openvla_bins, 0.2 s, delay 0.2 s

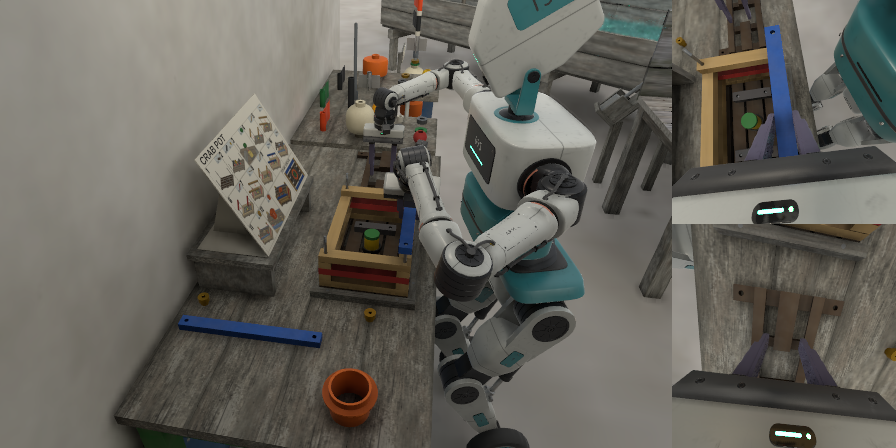R 157 -179 1668, 1 82 58, -99 -9 14, 56. L 194 -27 1279, 10 42 90, 98 10 -16, 31. Base. Camera 900, -1 -81 -58

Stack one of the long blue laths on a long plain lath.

128 128 128 128 128 128 112 129 127 129 128 128 128 34 128 128 128
